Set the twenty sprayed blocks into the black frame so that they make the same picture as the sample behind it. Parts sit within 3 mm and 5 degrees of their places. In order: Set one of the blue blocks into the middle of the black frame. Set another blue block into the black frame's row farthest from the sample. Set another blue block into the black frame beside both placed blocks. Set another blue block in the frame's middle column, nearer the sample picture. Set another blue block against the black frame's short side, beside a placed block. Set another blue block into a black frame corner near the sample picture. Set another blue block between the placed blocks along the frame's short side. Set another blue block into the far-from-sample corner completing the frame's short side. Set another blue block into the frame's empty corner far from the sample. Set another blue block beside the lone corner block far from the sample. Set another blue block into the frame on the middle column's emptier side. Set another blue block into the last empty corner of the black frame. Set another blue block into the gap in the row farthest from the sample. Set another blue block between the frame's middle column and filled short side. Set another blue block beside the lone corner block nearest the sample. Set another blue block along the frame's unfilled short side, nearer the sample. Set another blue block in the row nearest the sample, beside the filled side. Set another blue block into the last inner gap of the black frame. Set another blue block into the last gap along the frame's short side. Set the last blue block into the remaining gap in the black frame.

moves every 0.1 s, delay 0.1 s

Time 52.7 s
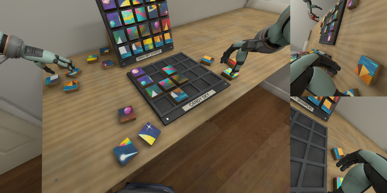C552 R575562332500600500507500600061t512502604i518576606m503576606e622535254 L410566335491594533404500473061t513498605i517424605m504424606e371531246 E504532

L465511502500484501500
L478513501500490500500
L489513499500495500500
L496510499
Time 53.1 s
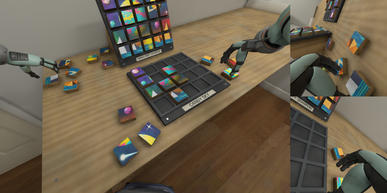C552 R575563332500600500507500600061t512502604i518576606m503576606e622535254 L396571336485594530412500453061t513498605i517424605m504424606e370528242 E504532

L499507499
hold
hold
hold
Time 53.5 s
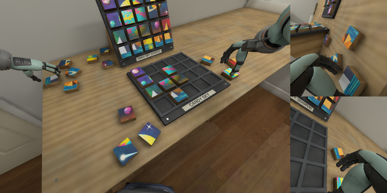C552 R575562332501600500507500600061t512502604i518576606m503576606e622535254 L395574336484594530412500453061t513498605i517424605m504424606e370529242 E504532

hold
hold
L502499498
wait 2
L500498499
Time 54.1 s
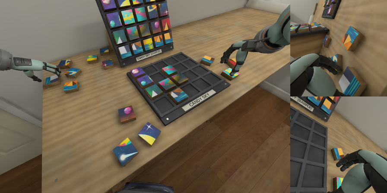C552 R575562332501600500507500600061t512502604i518576606m503576606e622535254 L395575336484594530412500453061t513498605i517424605m504424606e370528242 E504532

hold
L500499499t500499500i500502500m500503500
R500499500 L500504500501499500500t500496500i500505500m500505500
R500499501500501500500 L500510500
R501499504500503500500 L500510499t500496500i500505500m500505500
R501499508500505500500 L500507499t500496500i500505500m500505500
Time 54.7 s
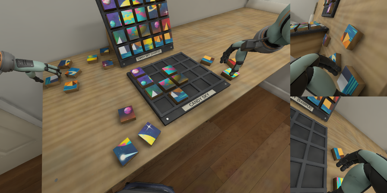C552 R575563332500600500507500600061t512502604i518576606m503576606e622535255 L395577337484594530412500452054t513495605i517428605m504428606e370529242 E504532

R501499512500506500500 L500503499i500505500m500505500
R501499514501507500500 Lt500496500i500505500m500506500
R501500516501509500500 Lt500500499i500501500m500501500
R502500517500509500500 Lt500493500i500503500m500502499
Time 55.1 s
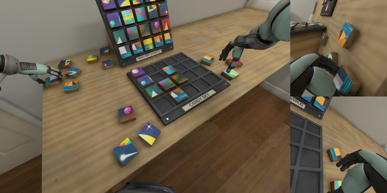C552 R575563339500600500518500598061t512502604i518576606m503576606e618536261 L395579337484594530412500452047t513493605i517433605m504433606e370530242 E504532

R501500517500509500500 L500499499t500486499i500507499m500504498
R501500517501509500500 Lt501482498i500510498m500505498
R502499517501509500500
R502500517501509500500 Lt501482498i500511499m500507499
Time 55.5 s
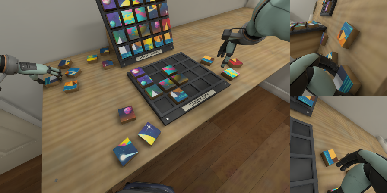C552 R576563346500600499530501595061t512502604i518576606m503576606e614537266 L395579337484594530412500452045t513491605i517434605m504433605e370530242 E504532

R501500518501509499500 L500495498t501483498i500511499
R501500517500509499500 L501489498
R501500517500509500500 L504481498500499500500
R502499517501509500500 L508476496
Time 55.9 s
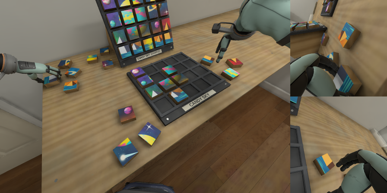C552 R576564355500600499545501589061t512502604i518576606m503576606e605537274 L396577337484594530412500452045t513491605i518434605m504433605e370529242 E504532

R502500516501509500500 L518475493500499500500
R502500516501509500500 L529476490500497500500
R502502515501509500500 L542482487500494500500
R502504514501508500500 L551488485500493500500
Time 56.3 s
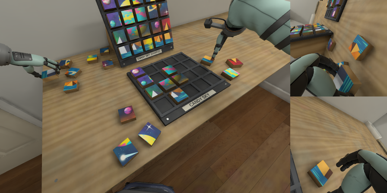C552 R577565363500600499557501582061t512502604i518576606m503576606e598537279 L405567334482594529415500448045t513491605i518434605m504433605e371526241 E504532

R502508511501506499500 L554493484500491500500
R501512508501504499500 L554497484500489499500e503513522
R501514505501503500500 L553498484500488499500
R500514502 L551498484500487499500
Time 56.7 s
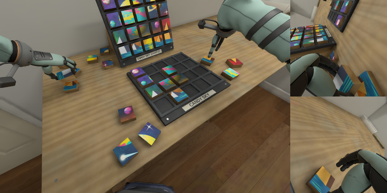C552 R577570368500600500564500577061t512502604i518576606m503576606e593539282 L429565327477594526423499436045t513491605i518434605m504433605e372530249 E504532

R501510500 L550498485499485499500
R501506498500500500500 L549498486499484499500
R501503498 L549498486500483499500
L548498486500482499500
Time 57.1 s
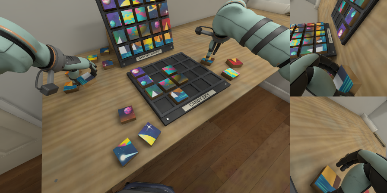C552 R577574369500600500564500576061t512502604i518576606m503576606e593541282 L450565321472594520440499420045t513491605i518434605m504433605e382536269 E504532

L547498486500481500500
L547498486500480500500
L548498486500478500500
L551498485500476500500
